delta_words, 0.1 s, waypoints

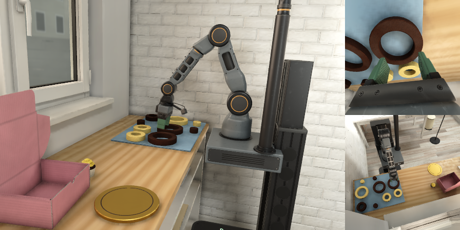R -27 369 1346, -11 99 3, -26 0 -97, 67. Base. Camera 475, 1 23 97, 100 -5 0

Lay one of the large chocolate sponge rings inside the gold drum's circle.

R down 28 away 17 tipleft 1 B500500500
